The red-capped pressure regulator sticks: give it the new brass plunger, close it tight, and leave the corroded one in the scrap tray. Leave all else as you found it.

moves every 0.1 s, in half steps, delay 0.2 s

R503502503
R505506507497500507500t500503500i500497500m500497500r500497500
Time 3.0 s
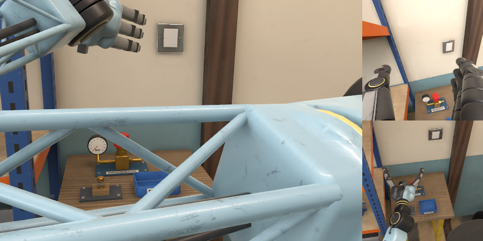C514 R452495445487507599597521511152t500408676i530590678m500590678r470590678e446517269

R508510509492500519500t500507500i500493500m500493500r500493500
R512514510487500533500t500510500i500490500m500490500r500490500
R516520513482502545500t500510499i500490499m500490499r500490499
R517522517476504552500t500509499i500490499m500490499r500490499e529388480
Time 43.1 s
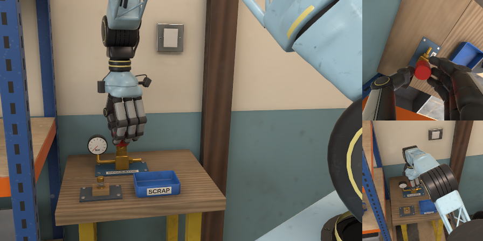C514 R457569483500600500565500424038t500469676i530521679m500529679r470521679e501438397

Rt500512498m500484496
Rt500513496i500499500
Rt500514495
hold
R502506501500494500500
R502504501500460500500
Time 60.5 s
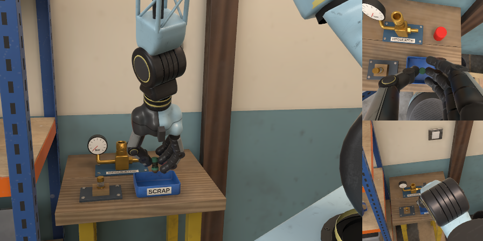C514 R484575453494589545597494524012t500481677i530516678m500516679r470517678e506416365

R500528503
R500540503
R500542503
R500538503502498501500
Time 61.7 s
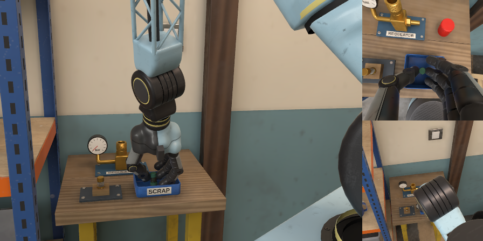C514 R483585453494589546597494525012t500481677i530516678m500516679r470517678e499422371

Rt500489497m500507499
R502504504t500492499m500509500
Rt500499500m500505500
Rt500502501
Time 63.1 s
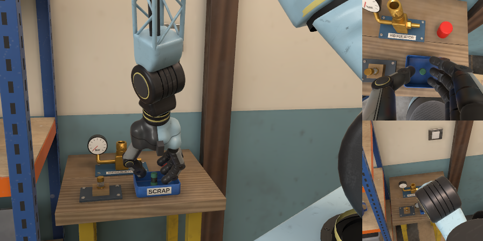C514 R483580453493589546597494525038t500468676i530529678m500530678r470529678e502419368

R466452491497484500500
R446472485497476500500
R427494480499468502500
R415506475500462500500
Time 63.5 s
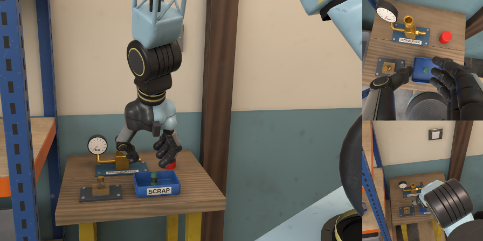C514 R476570451489589544594495534042t500466676i530532678m500532678r470531678e510413363

R416506476502462501500
R425506478500466503500
R435512481500470503500
R458524489500480503500
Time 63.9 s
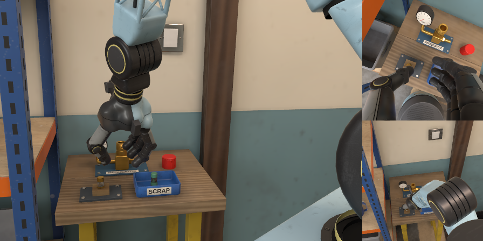C514 R461571445479589541583494555042t500466676i530532678m500532678r470531678e511413365

R478534495500490503500
R494538501499496502500
R502532501
R503522503
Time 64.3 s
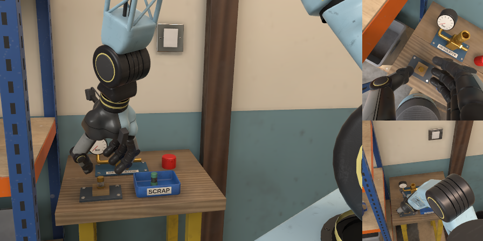C514 R452575443474588539576494564042t500466676i530532678m500532678r470531678e510416369

R503514503
hold
hold
hold
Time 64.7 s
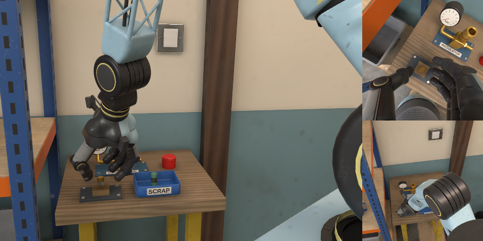C514 R452579443474588538576495565042t500466676i530532678m500532678r470531678e508418372

R500514503
R499524504
R499528504
R500524503
R500518503
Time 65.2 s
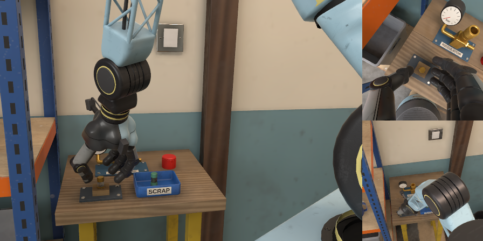C514 R452581443473588539576495565042t500466676i530532678m500532678r470531678e506419373

R500512503
hold
hold
hold
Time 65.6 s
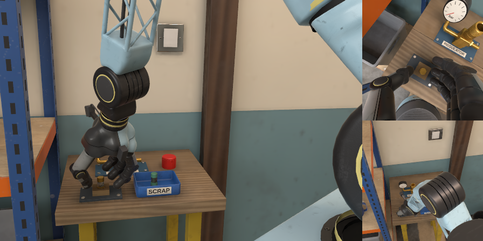C514 R452584443473588539576495565042t500466676i530532678m500532678r470531678e504421375

Rt500510500m500490500
Rt500515500m500492502
Rm500492501
Rm500490500
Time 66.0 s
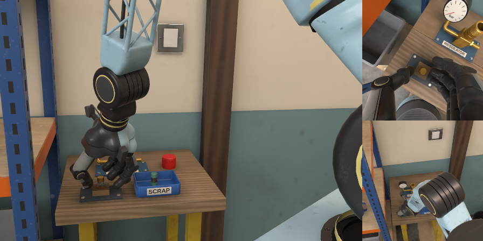C514 R452584443473588539576495565033t500471676i530532678m500527678r470531678e504421375

Rm500491499
hold
Rm500494499
Rt500503500m500492498
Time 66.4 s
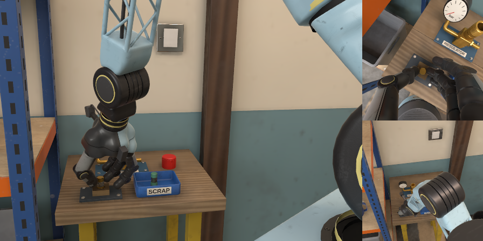C514 R452584443473588539576495565014t500480676i530532678m500518679r470531678e504421375

Rm500490497
Rt500505499m500489495
Rt500506498m500488495
Rt500508497m500489495
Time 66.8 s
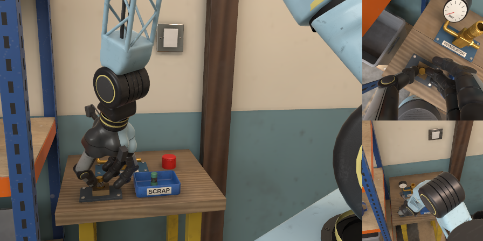C514 R452584443473588539576495565013t500480677i530532678m500516679r470531678e504421375

hold
R500498503
R502488504
R503476503
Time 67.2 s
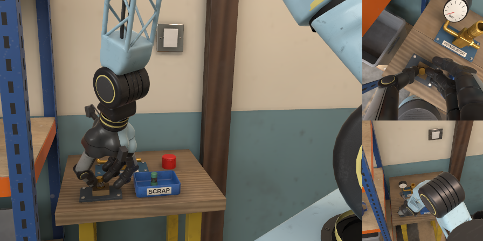C514 R452584443473588538576495565012t500480676i530532678m500515678r470531678e504421375

R503468503
R502456501
R502444507
R505432519500502500500
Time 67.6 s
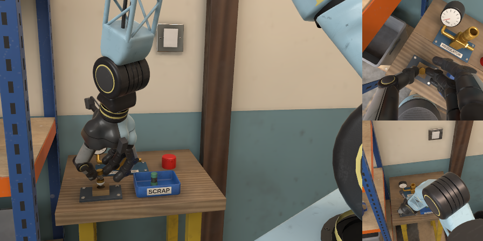C514 R452579443473588539576495565012t500480676i530532678m500515678r470531678e507419372

R509432540500504500500
R513448570500508500500e518490494
R517468593498510499500e506506518
R520482609498512499500e495516529
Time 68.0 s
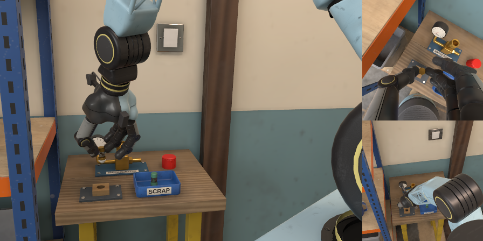C514 R452565448474588540577494563012t500480676i530532678m500515678r470531678e515413368

R518484609499512502500
R518484602502512501500
R517488591500510500500
R512500568500508500500
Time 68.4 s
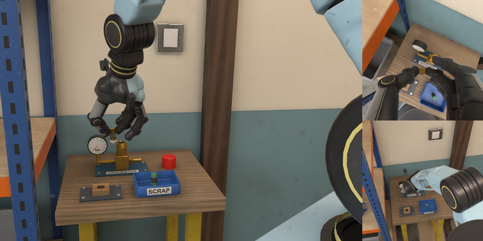C514 R456560469478589541583495556012t500480676i530532678m500515678r470531678e520415377

R508514545
R505524522502502501500
R504526508
R502522501
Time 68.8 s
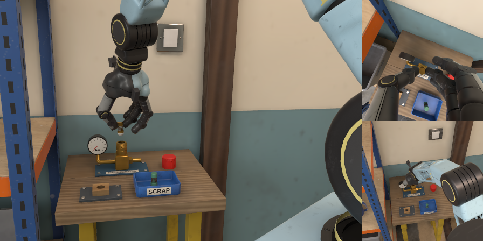C514 R458560481480589542585495552012t500480676i530532678m500515678r470531678e520419385

R502514501
R502508501
hold
hold
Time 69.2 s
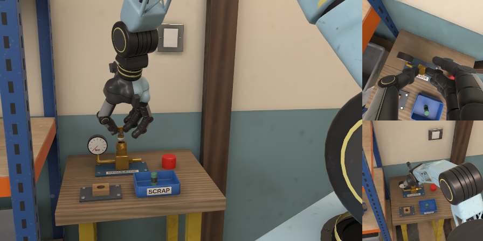C514 R458564482480588542585495552012t500480676i530532678m500515678r470531678e519421386

hold
R503504503
R505508504
R505512504
R505514504
R503516503
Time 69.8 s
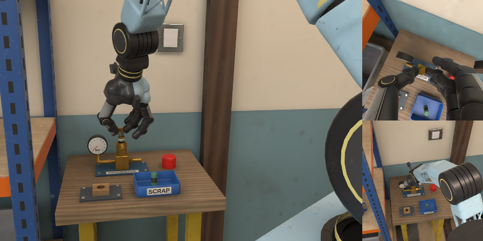C514 R458565482480588542585495552012t500480676i530532678m500515678r470531678e518421387

R502516501
R502516501
R502514501
R503514503
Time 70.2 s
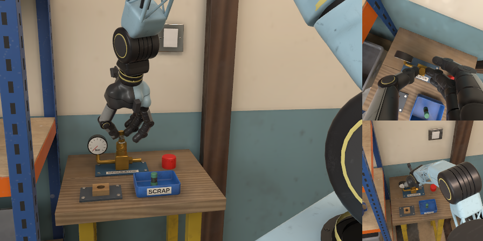C514 R458567482480588542585495552012t500480676i530532678m500515678r470531678e517422388

R503514503
R503514503
R503514503
R502512501
